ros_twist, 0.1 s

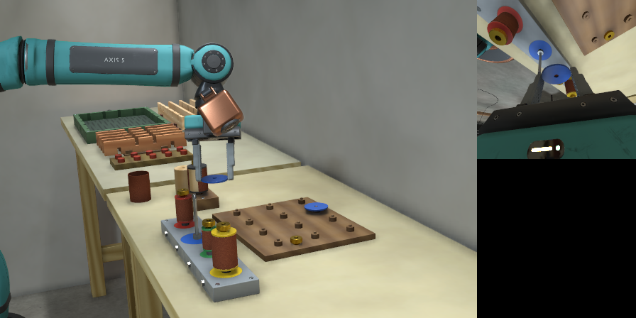R 534 -99 156, -8 -35 -93, 97 -24 1, 53. Camera 338 -1430 517, 18 95 -24, 98 -19 -5

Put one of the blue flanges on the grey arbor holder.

twist: {linear: {x: -0.084, y: -0.015, z: -0.047}, angular: {x: -0.02, y: 0.01, z: 0.29}}
gripper: {position: 0.043}
